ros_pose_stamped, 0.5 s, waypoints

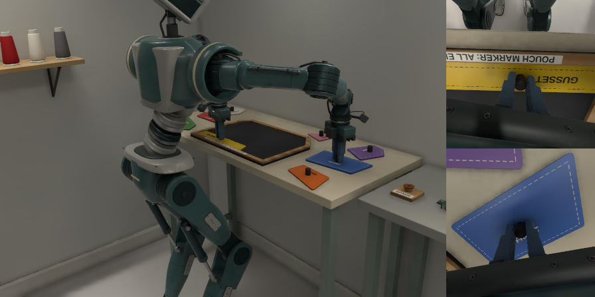R 412 -396 22, 0 0 -100, -27 -96 0, 18. L 247 59 31, 0 0 -100, 21 98 0, 17. Base. Camera -720 -1245 575, 56 75 -35, 79 -61 -4
right_pose: {position: {x: 0.4116, y: -0.3959, z: 0.0224}, orientation: {x: -0.991, y: 0.134, z: 0.000, w: 0.002}}
right_gripper: {position: 0.0177}
left_pose: {position: {x: 0.2474, y: 0.0586, z: 0.0305}, orientation: {x: -0.104, y: -0.995, z: 0.000, w: 0.000}}
left_gripper: {position: 0.0171}
base: {forward: 0.0000, left: 0.0000, turn_left: 0.000}

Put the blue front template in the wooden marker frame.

right_pose: {position: {x: 0.4112, y: -0.3957, z: 0.0304}, orientation: {x: -0.991, y: 0.134, z: 0.000, w: 0.003}}
right_gripper: {position: 0.0105}
left_pose: {position: {x: 0.2471, y: 0.0590, z: 0.0300}, orientation: {x: -0.104, y: -0.995, z: 0.000, w: 0.001}}
left_gripper: {position: 0.0571}
base: {forward: -0.0006, left: -0.0001, turn_left: 0.000}
